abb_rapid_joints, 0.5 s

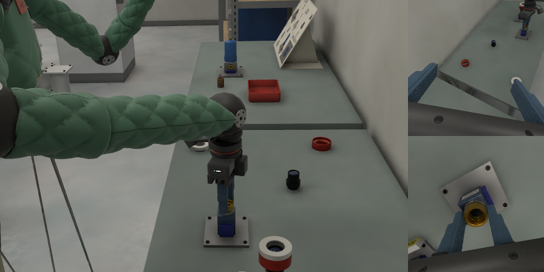R joints 27 81 -49 118 -108 75 -111, 559 -524 84, 0 0 -100, 54 84 0, 33. L joints 36 33 -8 122 -94 86 -43, 700 180 461, 30 -82 -49, -92 -11 -38, 110. Torso joints 825. Camera 300 -1414 672, 21 88 -42, 97 -25 -3
T_ROB_R: MoveAbsJ [27.2,81.3,-49.2,118.1,-108.3,74.6,-111.2], vmax, fine, tool0;
T_ROB_R: g_MoveTo 33.3;
T_ROB_L: MoveAbsJ [36.1,33.3,-8.2,121.9,-94.2,85.8,-43.2], vmax, fine, tool0;
T_ROB_L: g_MoveTo 110.0;
Set_torso [825.1];

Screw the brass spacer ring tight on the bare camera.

T_ROB_R: MoveAbsJ [25.2,81.2,-47.1,118.1,-108.1,74.6,-49.2], vmax, fine, tool0;
T_ROB_R: g_MoveTo 27.4;
